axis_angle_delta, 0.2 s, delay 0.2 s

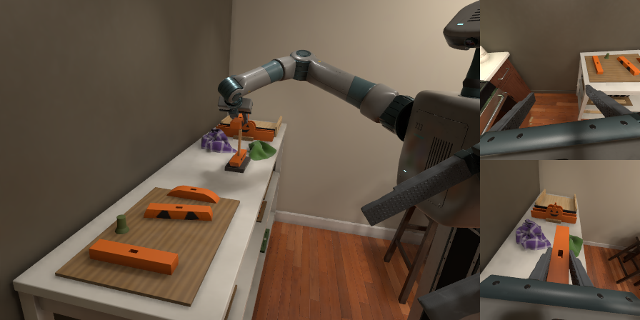R 575 -587 1076, -21 -79 -57, -97 25 0, 40. L 471 457 1184, 78 -9 -62, -10 -99 2, 128. Base. Camera 649 695 1356, -6 -94 -34, -100 4 6

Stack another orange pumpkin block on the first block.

right position: -0.3 -0.8 -0.8; rotation: -0.79 -0.47 -0.40 0.3; gripper: 2.9
left position: 0.0 0.0 0.0; rotation: 0.43 -0.89 0.15 0.1
base: 0.0 0.0 0.0
